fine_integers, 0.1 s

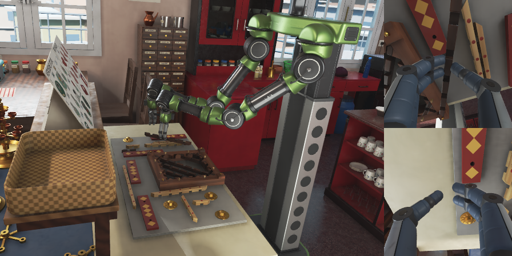R 573 -450 98, 0 0 -100, 0 100 0, 15, tips 0 -17 145, 12 15 146, -12 15 146. L 554 -223 104, 5 -4 -100, -44 -90 2, 6, tips 0 12 144, 12 -11 146, -12 -12 146. Base. Camera 961 1331 808, -31 -87 -37, -95 31 8
57304,-44951,9775,78,-31371,-23,1470,0,-1660,14531,1151,1540,14636,-1152,1499,14616,55420,-22312,10429,30285,-7083,843,623,0,1184,14420,1152,-1122,14634,-1151,-1175,14620,0,0,0

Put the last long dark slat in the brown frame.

57287,-44954,9778,78,-31374,-17,1520,0,-1667,14524,1151,1483,14602,-1151,1531,14627,54207,-19816,13988,26982,-12875,5149,0,0,-485,13604,1151,319,13977,-1151,173,14027,0,0,2
